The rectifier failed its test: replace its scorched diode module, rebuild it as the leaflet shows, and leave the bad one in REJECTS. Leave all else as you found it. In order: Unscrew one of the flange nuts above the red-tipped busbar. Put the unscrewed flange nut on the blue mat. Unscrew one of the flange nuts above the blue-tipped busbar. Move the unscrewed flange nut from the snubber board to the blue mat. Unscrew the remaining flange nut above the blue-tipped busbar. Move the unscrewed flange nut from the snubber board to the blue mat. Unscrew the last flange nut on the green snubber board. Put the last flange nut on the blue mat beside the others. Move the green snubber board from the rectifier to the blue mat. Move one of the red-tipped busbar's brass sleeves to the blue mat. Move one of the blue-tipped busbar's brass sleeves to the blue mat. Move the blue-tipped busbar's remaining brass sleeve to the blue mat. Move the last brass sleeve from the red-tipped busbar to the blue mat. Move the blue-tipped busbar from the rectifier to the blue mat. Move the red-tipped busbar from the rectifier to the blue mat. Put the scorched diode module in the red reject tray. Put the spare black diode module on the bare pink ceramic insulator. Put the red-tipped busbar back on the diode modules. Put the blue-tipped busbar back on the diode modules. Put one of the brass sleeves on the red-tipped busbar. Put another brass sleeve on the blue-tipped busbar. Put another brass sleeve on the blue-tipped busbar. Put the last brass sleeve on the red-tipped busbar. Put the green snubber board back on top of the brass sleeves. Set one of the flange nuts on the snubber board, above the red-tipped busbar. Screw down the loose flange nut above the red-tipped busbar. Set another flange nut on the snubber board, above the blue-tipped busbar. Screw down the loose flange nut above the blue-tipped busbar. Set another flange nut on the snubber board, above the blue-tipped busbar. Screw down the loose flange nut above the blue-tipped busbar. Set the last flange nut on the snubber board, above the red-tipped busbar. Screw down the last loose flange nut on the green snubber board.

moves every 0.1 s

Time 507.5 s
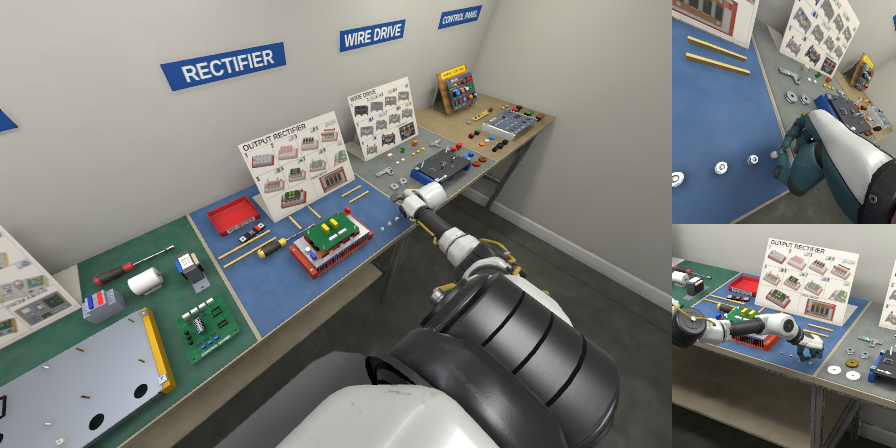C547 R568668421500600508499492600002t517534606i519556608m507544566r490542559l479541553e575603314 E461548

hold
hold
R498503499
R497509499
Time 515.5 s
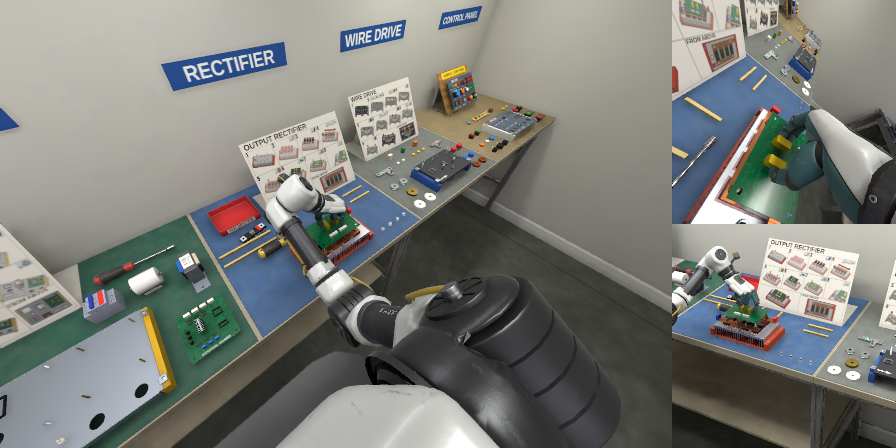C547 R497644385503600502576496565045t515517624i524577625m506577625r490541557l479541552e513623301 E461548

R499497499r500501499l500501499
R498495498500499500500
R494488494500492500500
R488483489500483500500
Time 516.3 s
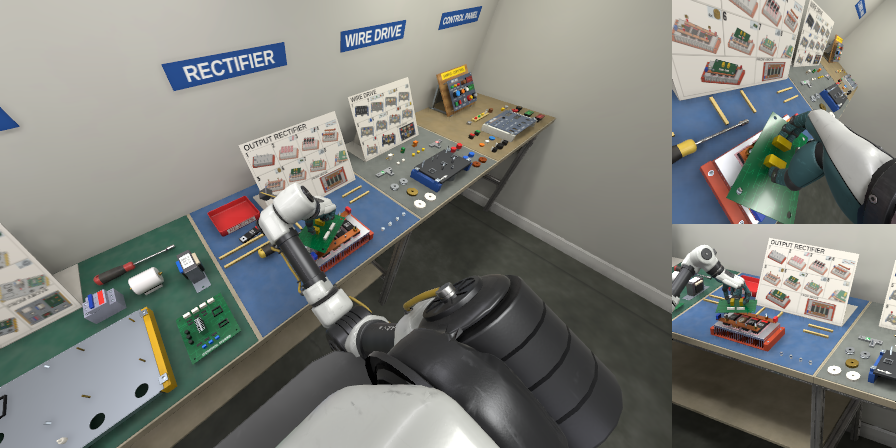C547 R486639377502600503534496594045t515517624i524577625m506577625r490542556l478541551e512627291 E461548

R478500481500468500500
R477500481500468501500
R477501481500468501500
R477501482500467500500
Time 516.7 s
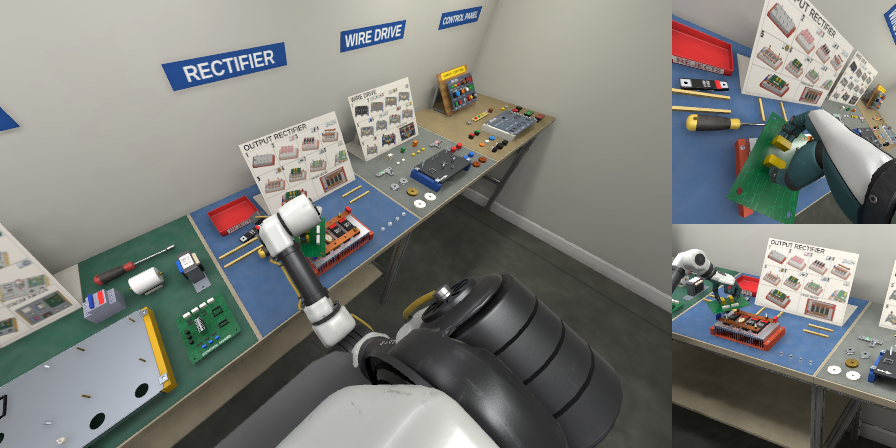C547 R477640369500600504488496599045t515517624i524577625m506577625r490542556l478541551e513630282 E461548

R477500482500467500500
R477500481500467500500
R477500481500468500500
R477500481500468501500
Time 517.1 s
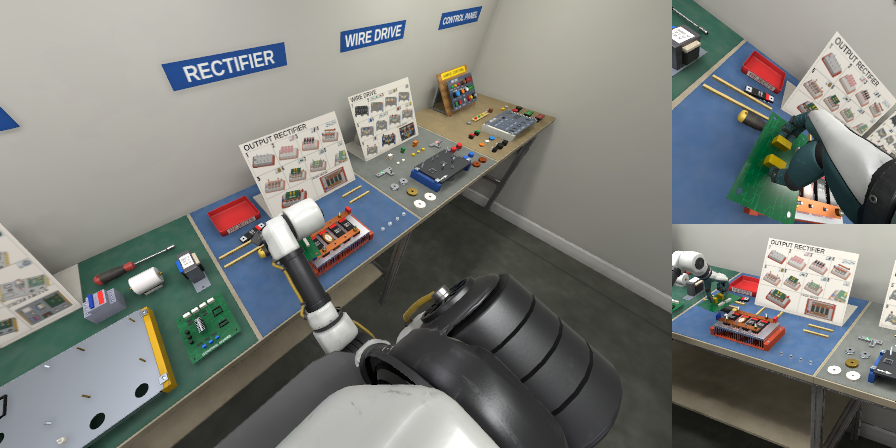C547 R467641362499600504444496583045t515517624i524577625m506577625r490542556l478541551e514630279 E461548

R477501482499468501500
R478501482499468500500
R477501482499467500500
R477501481500467500500
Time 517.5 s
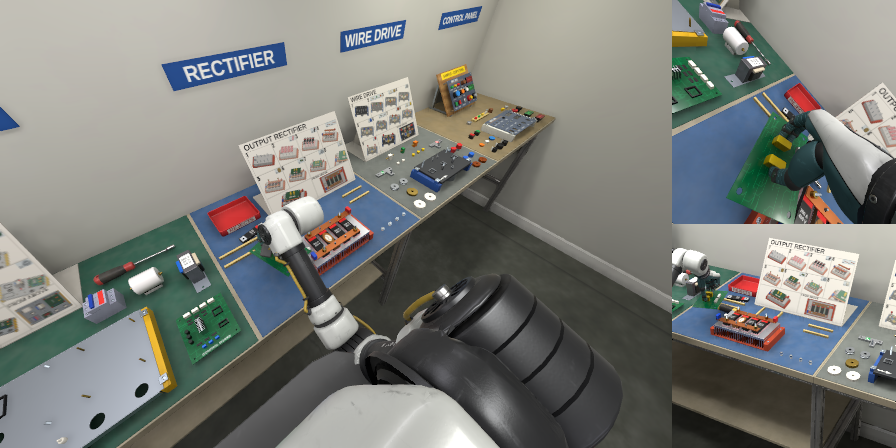C547 R458642355497600502412497548045t515517624i524577625m506577625r490542556l478541551e514630281 E461548

R477506482500467500500
R478515482499469500500
R483533486499476500500
R490548491499485500500
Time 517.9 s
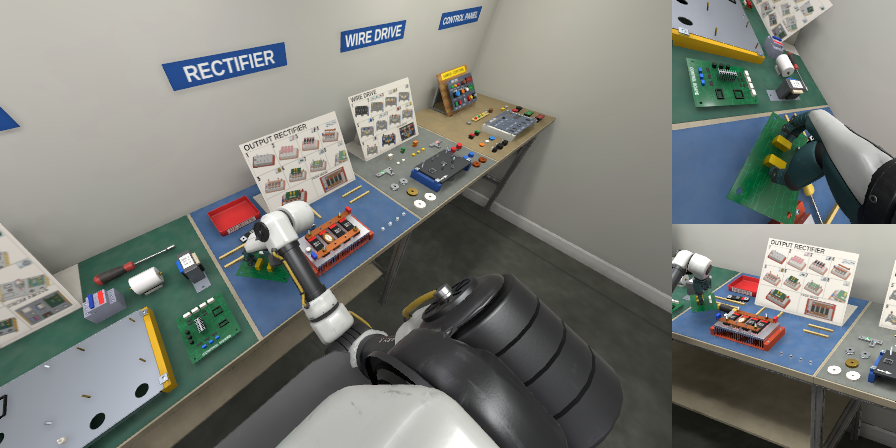C547 R450652348497600501401497511045t515517624i524577625m506577625r490542556l478541551e512629283 E461548

R496548495
R500538498
R500526499
R500517499
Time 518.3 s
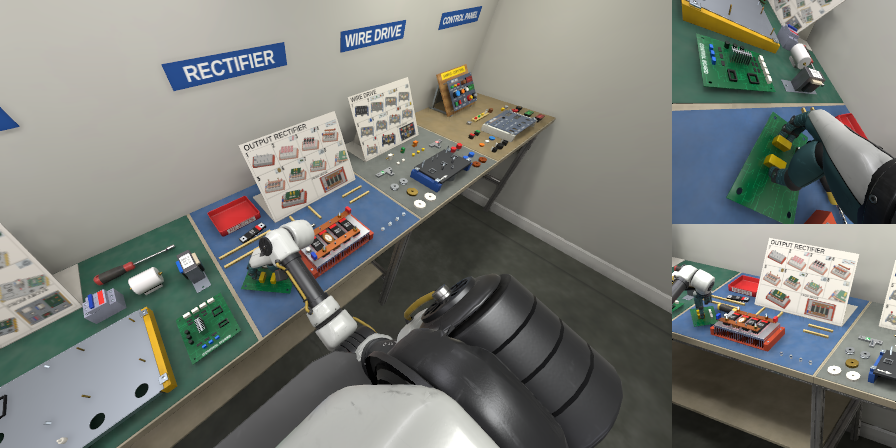C547 R449667348497600500400497508045t515517624i524577625m506577625r490542556l478541551e515630282 E461548

R500508499
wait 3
Rt500512498i499494499m500494499
Rt500501500i500499500m500499500
Rt500498500i500502500m500502500
Rt500496500i500504500m500504500
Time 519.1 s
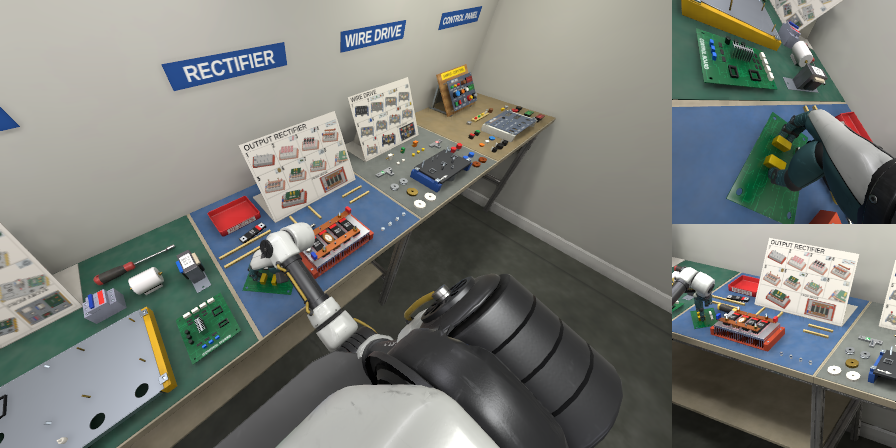C547 R449669348497600500400497508048t515515624i524578625m506578625r490542556l478541551e515630281 E461548

Ri500504500m500504500
Ri500502500m500502500
Rr500498503l501498502
Rr500498506l501498505
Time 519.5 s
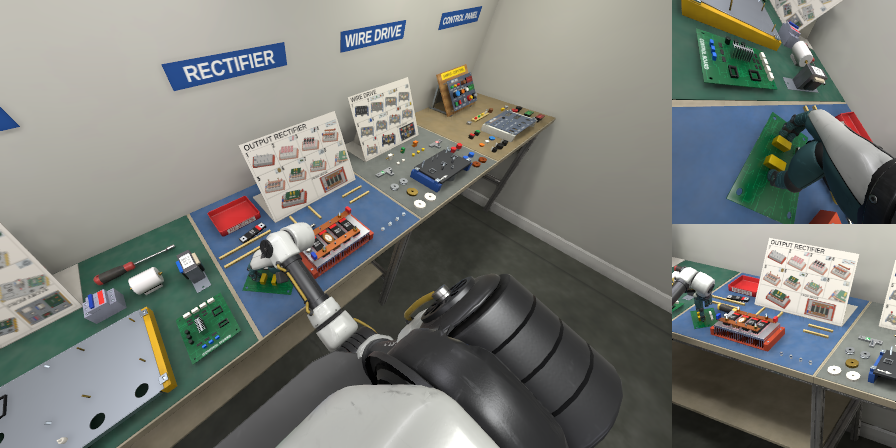C547 R449669348497600500400497508054t515512624i524581625m506581625r490541558l479540552e515630281 E461548

R500494499r500500505l500499504
R500486499r500500503l500499503
R499481499r500500502l500500502
R499481499r500500502
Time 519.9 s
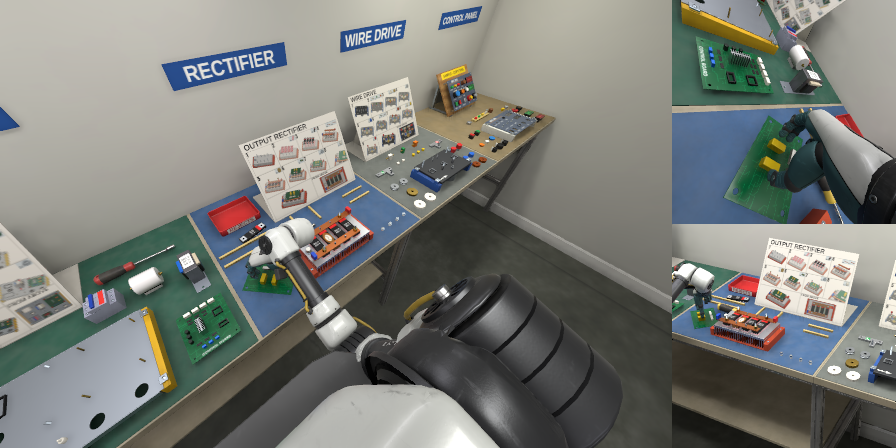C547 R449663348497600500400497508054t515512624i524581625m506581625r490540563l478539556e515630282 E461548

R499486499r500500502l500500502
Rr500500502
Rr500500502l500500502
Rr500500502l501500502
hold
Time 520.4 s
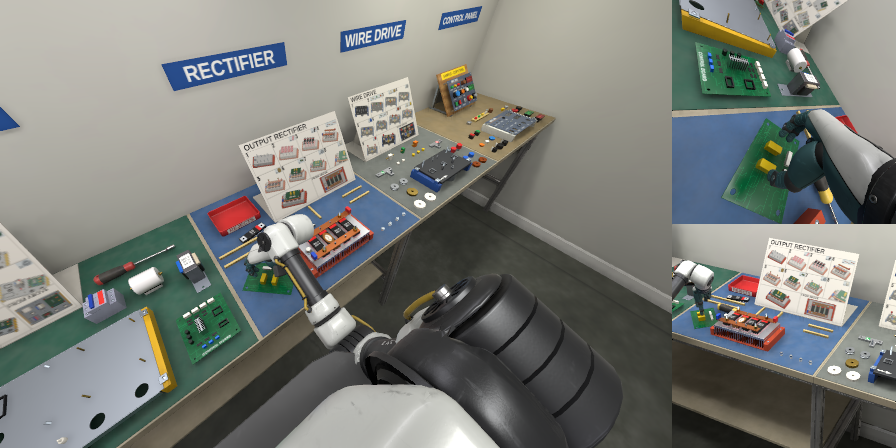C547 R449661348497600500400497508054t515512624i524581625m506581625r490540566l479539560e514630282 E461548

Ri500502500
Rt500494501i498508501m499489495
Rt500486501i495516501m499471479
Rt500480500i494517500m500466460
Rt500482498i494515497m500477458
